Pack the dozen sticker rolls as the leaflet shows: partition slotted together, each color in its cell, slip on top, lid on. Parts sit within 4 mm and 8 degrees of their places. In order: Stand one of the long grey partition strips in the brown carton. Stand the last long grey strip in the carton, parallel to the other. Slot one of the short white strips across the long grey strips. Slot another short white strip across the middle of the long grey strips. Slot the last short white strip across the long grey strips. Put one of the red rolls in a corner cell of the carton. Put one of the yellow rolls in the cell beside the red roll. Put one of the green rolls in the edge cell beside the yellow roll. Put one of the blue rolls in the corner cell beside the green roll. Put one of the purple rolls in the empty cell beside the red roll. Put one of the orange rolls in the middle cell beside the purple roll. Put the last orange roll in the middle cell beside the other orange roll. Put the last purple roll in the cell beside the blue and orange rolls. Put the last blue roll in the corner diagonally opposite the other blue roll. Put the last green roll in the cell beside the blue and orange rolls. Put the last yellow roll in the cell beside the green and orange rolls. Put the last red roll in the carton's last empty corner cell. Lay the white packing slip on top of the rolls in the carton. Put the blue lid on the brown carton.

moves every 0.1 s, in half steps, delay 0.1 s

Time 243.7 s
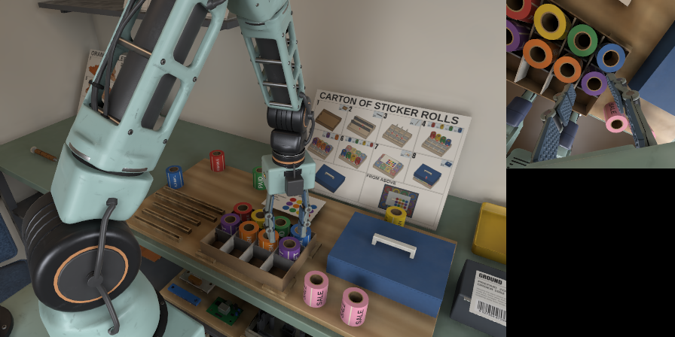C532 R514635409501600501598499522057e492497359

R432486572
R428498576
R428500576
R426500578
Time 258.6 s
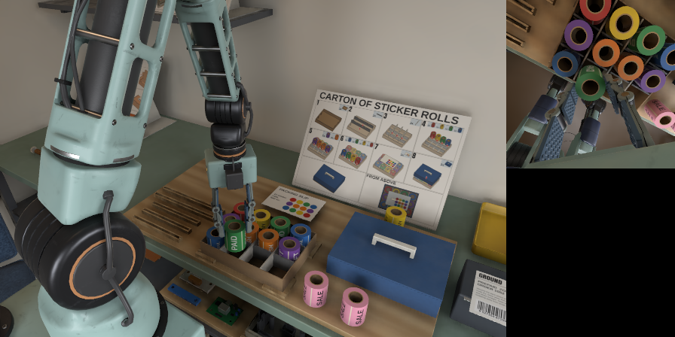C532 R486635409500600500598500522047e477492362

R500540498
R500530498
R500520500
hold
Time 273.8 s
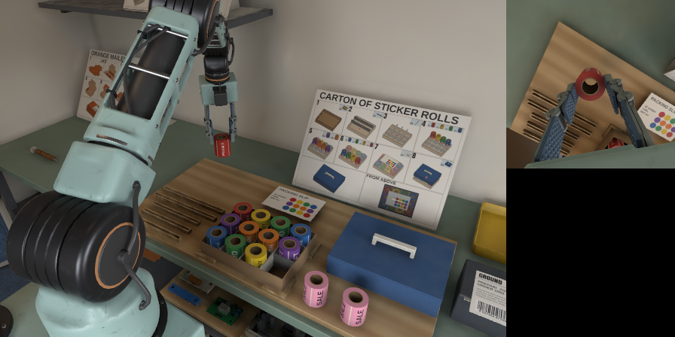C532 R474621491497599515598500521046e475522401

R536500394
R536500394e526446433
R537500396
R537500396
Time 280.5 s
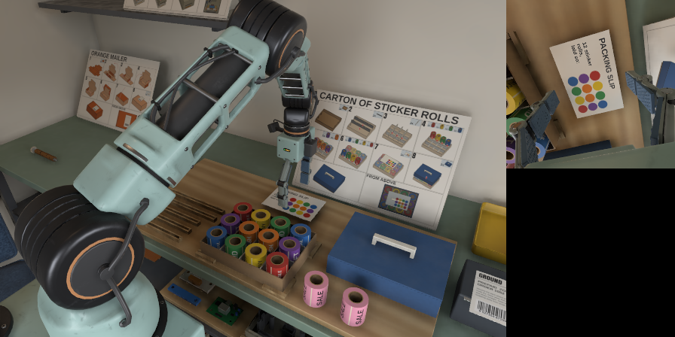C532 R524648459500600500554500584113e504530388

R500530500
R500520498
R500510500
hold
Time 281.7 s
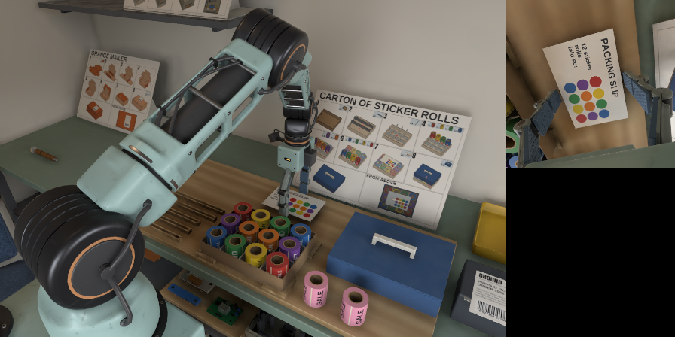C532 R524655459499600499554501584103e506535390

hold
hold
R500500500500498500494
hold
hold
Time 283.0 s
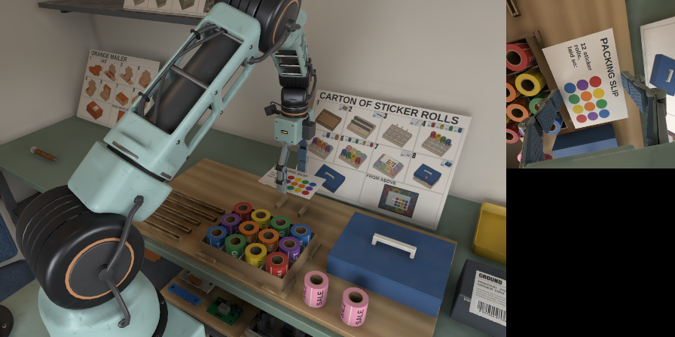C532 R521632454500600500554500584099e501517381

R443494407
R443498407
R443502407500500502500
R447508411
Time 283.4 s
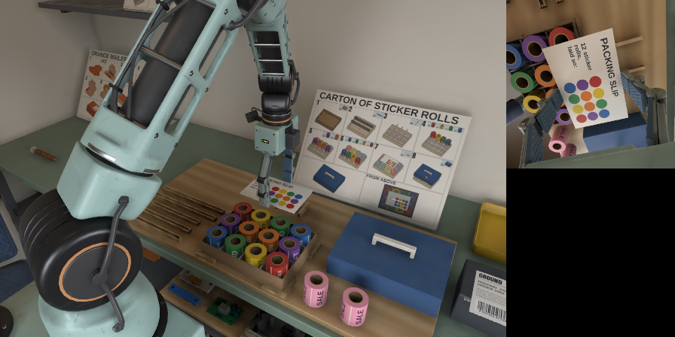C532 R509629434500600500554499584099e494503368

R458520430
R472532455
R485530477
R496516492
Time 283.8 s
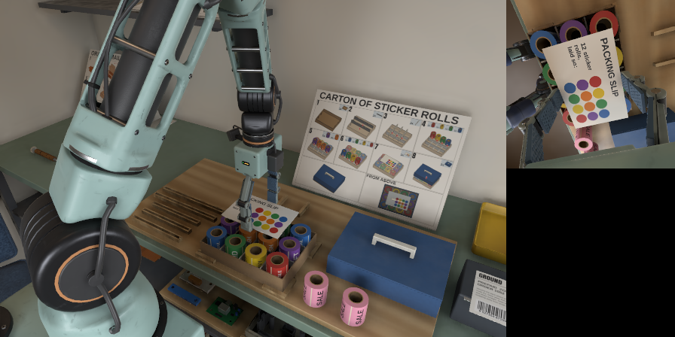C532 R500633418500600501554499584099e489497361

R500506500
hold
hold
R500500500
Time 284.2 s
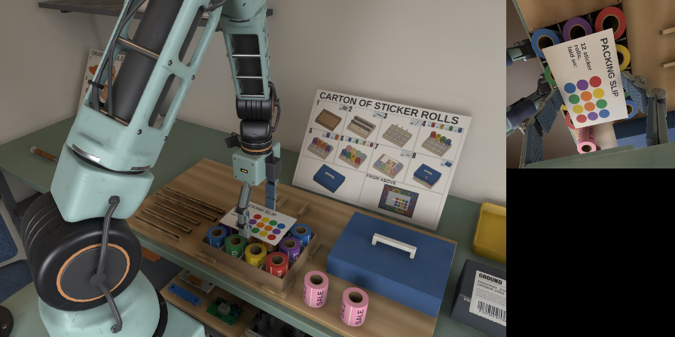C532 R499636417500600500554500584099e490498362

R500502500
R500512498502500498500
R500520496
R500524498
R500524500
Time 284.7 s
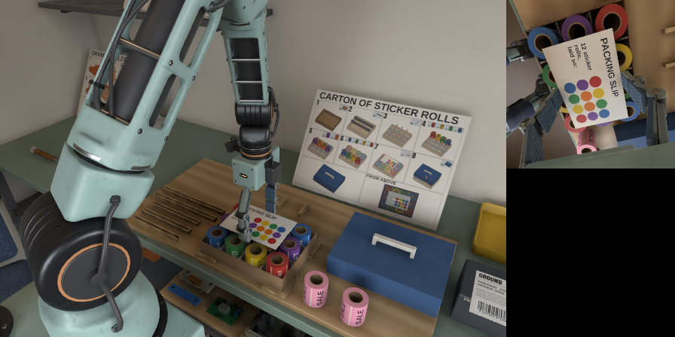C532 R499639417501600501554499584099e490498364

R500520500
R500514500
R500508500
hold
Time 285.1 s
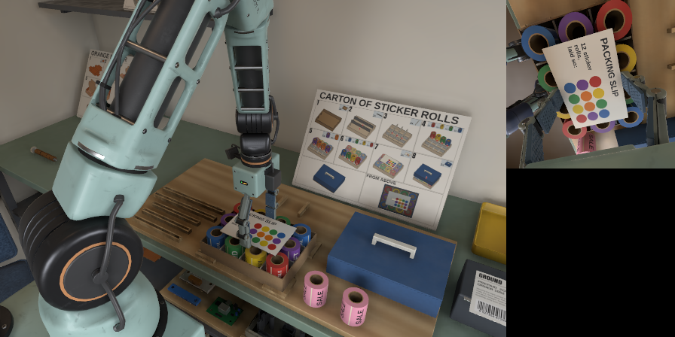C532 R499642417501600501554499584099e492500366

hold
R500500500500498500513
hold
hold
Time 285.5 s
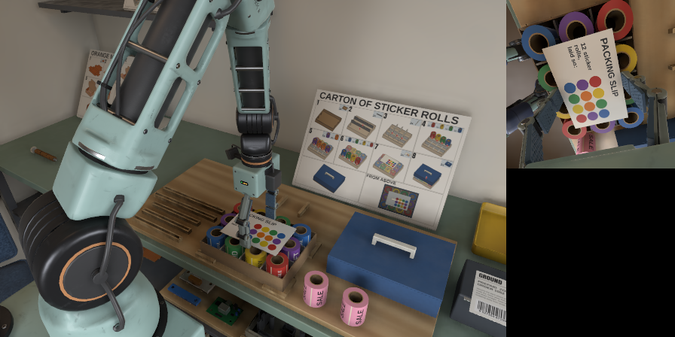C532 R499642417500600501554499584104e492501367

hold
hold
hold
R500480500
R502456500500500500484
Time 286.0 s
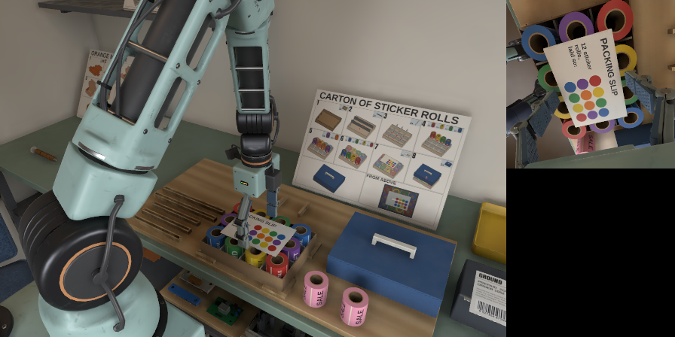C532 R499642417500600501553499585112e492501367

R516436497
R534428494500500500477
R563446487
R589474481500500500489
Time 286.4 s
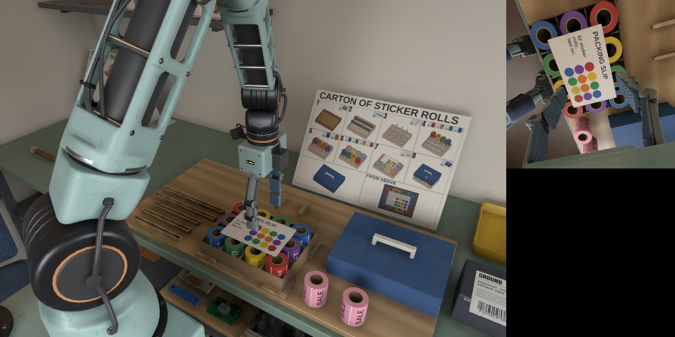C532 R505628416501600501553498585086e489495358

R601492481
R603498479500500500485
R601500479
R601500479500500500485
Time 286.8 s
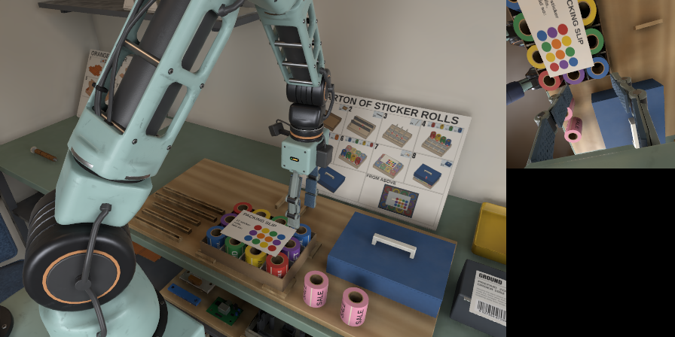C532 R526626412500600501553499585066e496497353

R601500479
R601500479498500498487
R601500479
R599502481500500498488
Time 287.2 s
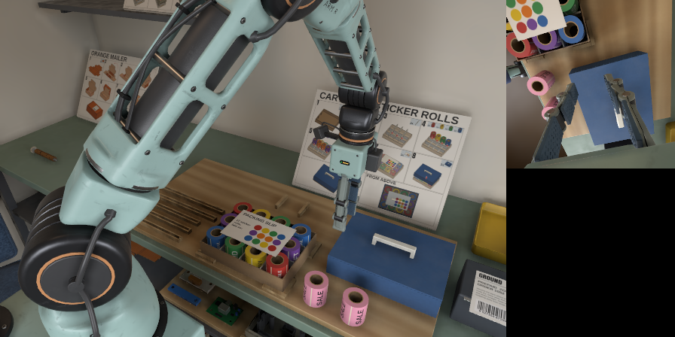C532 R549626407500600501553500585047e506503350

R601506479
R593512479500500498493
R569524484
R540530492
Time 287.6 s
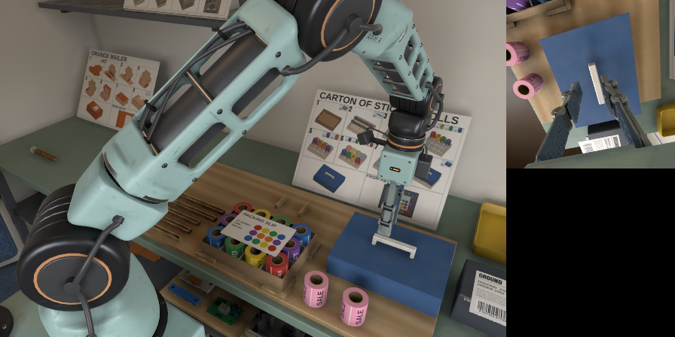C532 R568627404500600500553500585034e516512349

R518524499
R506514500
R500508500
hold
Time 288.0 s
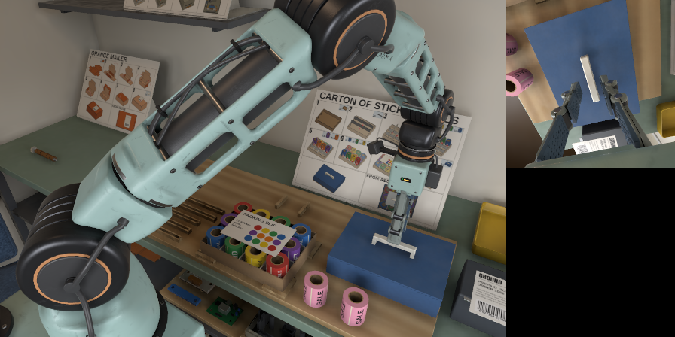C532 R573632402500600500553499585034e520517349

hold
hold
R500514502
R500530502
R500538502
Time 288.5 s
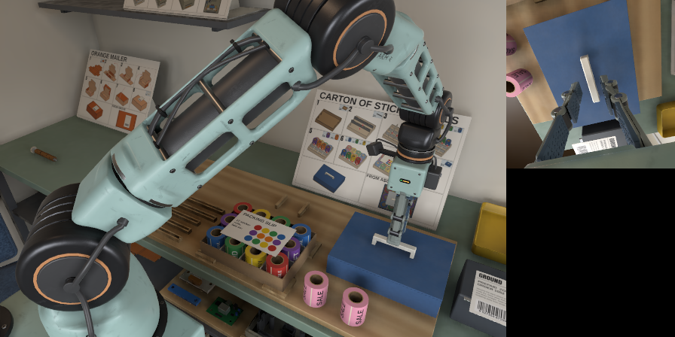C532 R573634403501600501553499585034e520518350

R500534500500500500492
R500524500
R500512500
hold
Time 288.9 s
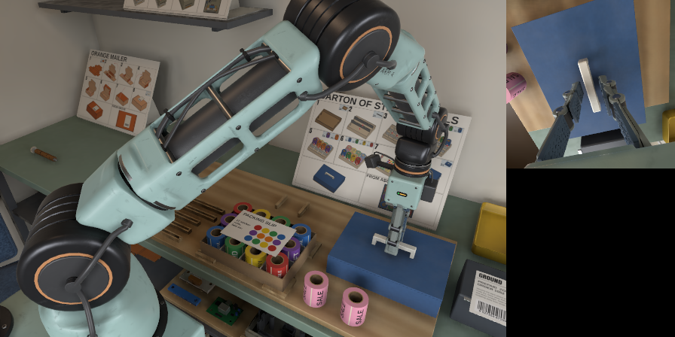C532 R573641403501600501553499585026e522521351

hold
R502500500500500500474
hold
R500500500
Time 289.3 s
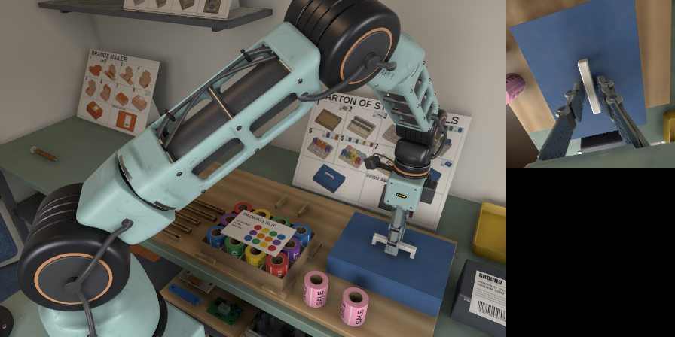C532 R573641403501600501553499585020e522521351

hold
hold
hold
R500478500
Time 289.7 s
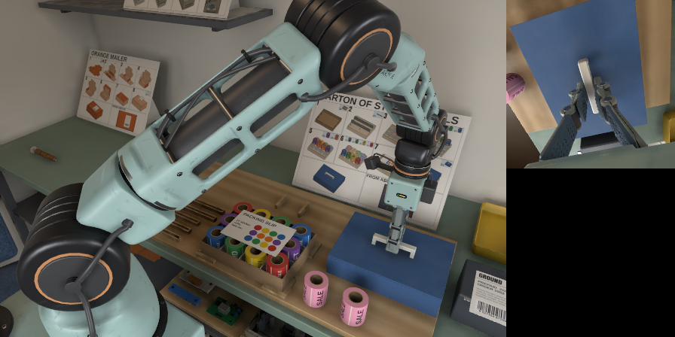C532 R573641403501600500553499585012e522521351

R500456500
R500438498
R498428500
R490422503
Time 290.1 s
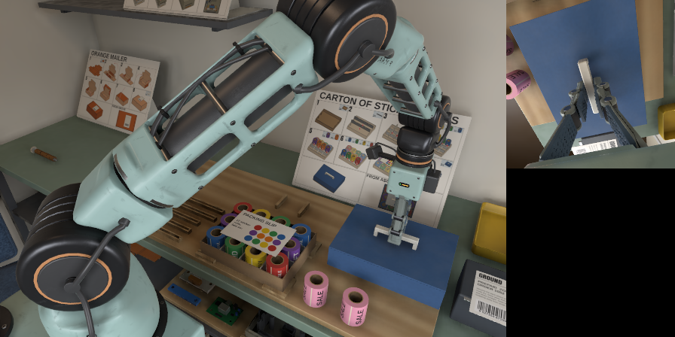C532 R573633403501600501553499585012e520517349

R476422505
R444446511e463458488
R413472519
R399490521
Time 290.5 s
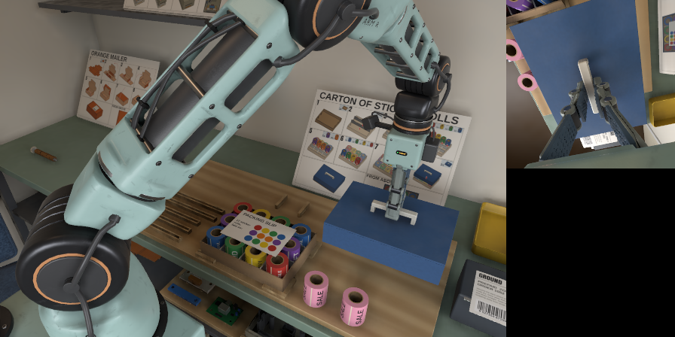C532 R567618404501600501553499585012e512508347

R395496522
R399500521500500502500
R399500521
R395500522
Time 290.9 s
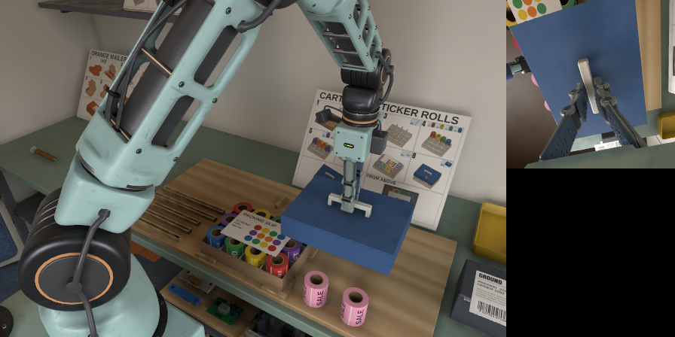C532 R545617408501600501553499585012e501499348

R397500519
R395500522
R397502521
R397506521
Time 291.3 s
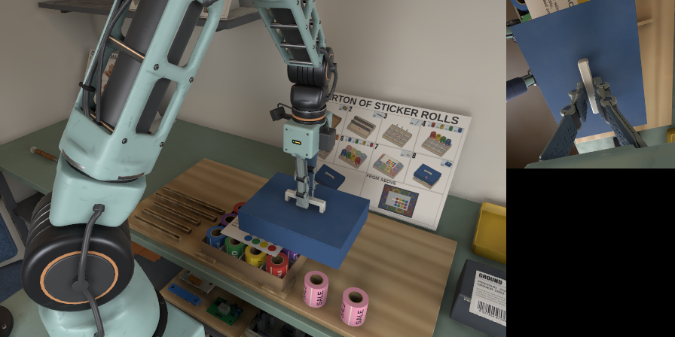C532 R522617413501600501553499585012e491493350

R403510521
R427522516500502502500
R456530508
R482528503
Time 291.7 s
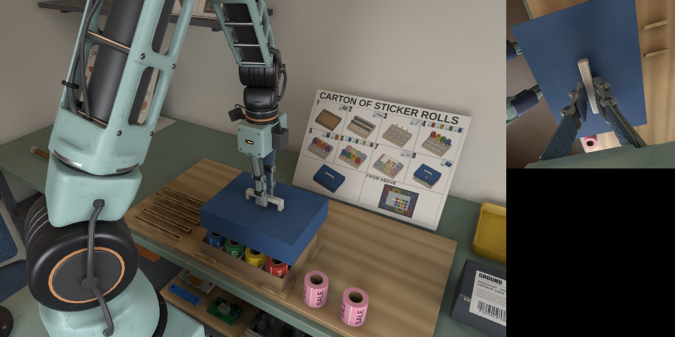C532 R502620417501600500554499584012e484491353

R496518500
hold
hold
hold
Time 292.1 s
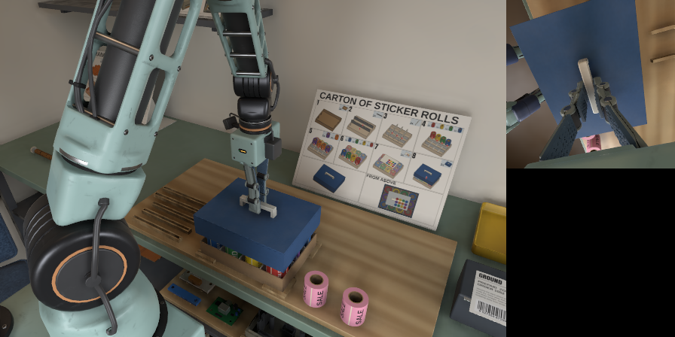C532 R499624417500600500554499584012e485493356

R500510502
R500520502
R502524502
R502522500
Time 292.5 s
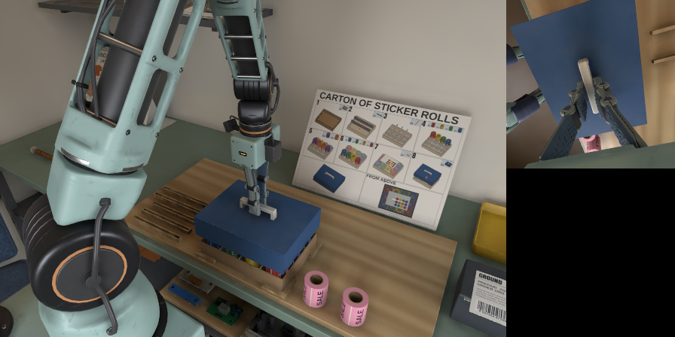C532 R499626417500600500554500584012e486494357

R500514500
hold
hold
hold
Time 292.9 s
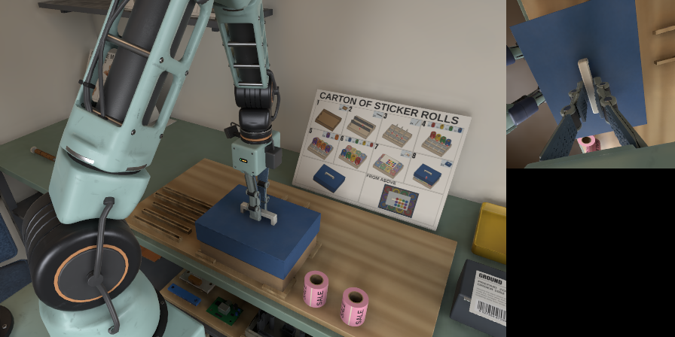C532 R499629417500600500554499584012e488495359

R500510500
R500522500
R500528500
R500526500
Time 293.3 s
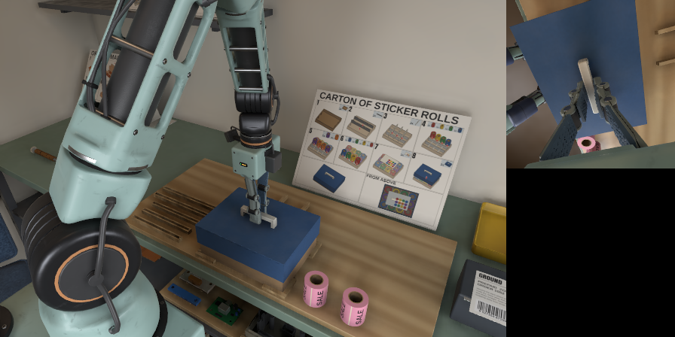C532 R499633417500600500554500584012e489496360

R500522500
R500520500
R500518500
R500514500
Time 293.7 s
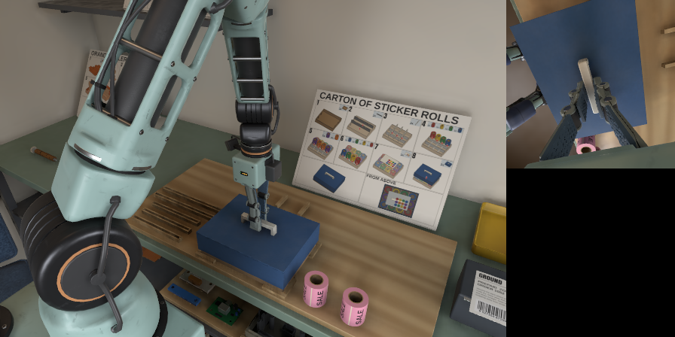C532 R499638417500600500554500584012e491498363

hold
hold
R500504500500500500527
hold
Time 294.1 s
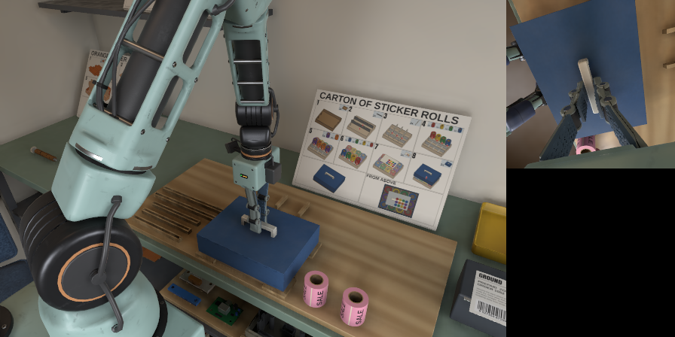C532 R499639417501600500554500584012e491499364

hold
hold
hold
hold
